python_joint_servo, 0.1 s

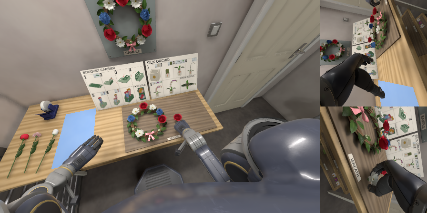R joints -17 -35 8 119 -11 -42 -16, 331 -229 41, 19 -40 -90, 90 43 0, 25, tips 14 26 124, 24 67 125, 6 66 125, -10 41 61, -21 40 55. L joints 13 -30 33 124 70 -72 -122, 324 290 135, 64 24 -73, -44 89 -9, 96, tips 15 12 123, 21 -106 124, 4 -106 125, -13 -107 122, -28 -104 102. Torso joints 708. Base. Head -15 55. Camera 100 -19 708, 55 -15 -82, -26 -97 0
right.servo_j([-0.297, -0.611, 0.135, 2.079, -0.196, -0.738, -0.286])
right.gripper.move(0.025)
right.move_thumb(0.014, 0.026, 0.124)
right.move_index(0.024, 0.067, 0.125)
right.move_middle(0.006, 0.066, 0.125)
right.move_ring(-0.010, 0.041, 0.061)
right.move_little(-0.021, 0.040, 0.055)
left.servo_j([0.229, -0.531, 0.574, 2.161, 1.216, -1.262, -2.137])
left.gripper.move(0.096)
left.move_thumb(0.015, 0.012, 0.123)
left.move_index(0.021, -0.106, 0.124)
left.move_middle(0.004, -0.106, 0.125)
left.move_ring(-0.013, -0.107, 0.122)
left.move_little(-0.028, -0.104, 0.102)
torso.move(0.708)
base.move(0.000, 0.000, 0.000)
head.move(-0.263, 0.960)

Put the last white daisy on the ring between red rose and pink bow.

right.servo_j([-0.299, -0.566, 0.064, 2.157, -0.245, -0.865, -0.277])
right.gripper.move(0.010)
right.move_thumb(0.015, 0.030, 0.123)
right.move_index(0.024, 0.066, 0.125)
right.move_middle(0.006, 0.063, 0.124)
right.move_ring(-0.010, 0.041, 0.062)
left.servo_j([0.229, -0.530, 0.574, 2.160, 1.215, -1.263, -2.137])
